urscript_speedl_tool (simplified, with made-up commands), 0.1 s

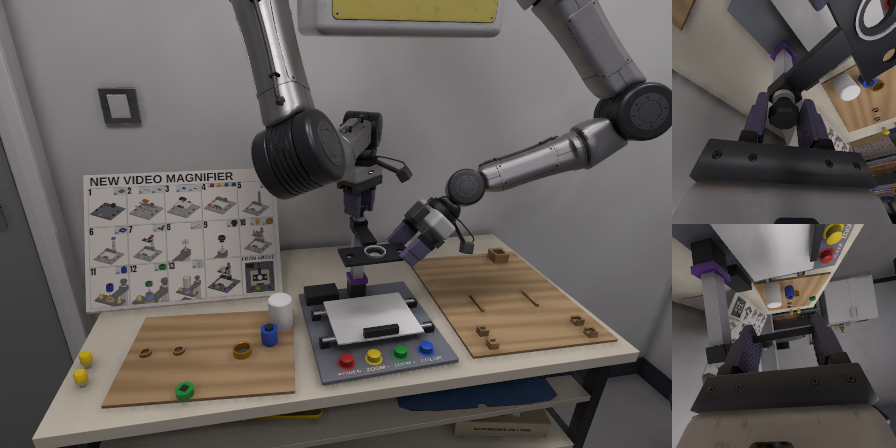R 141 389 752, -69 71 -16, 23 -1 -97, 63. L 55 338 854, -1 100 1, -65 0 -76, 37. Base. Camera 584, 0 41 91, 100 -1 0

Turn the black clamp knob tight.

right: speedl(in_tool([0.000, 0.000, 0.000, 0.00, 0.00, 0.00]), a=5)
right: rq_move(101)
left: speedl(in_tool([0.000, 0.000, 0.000, 0.00, 0.00, 0.00]), a=5)
left: rq_move(183)
set_base([0.000, 0.000, 0.00])
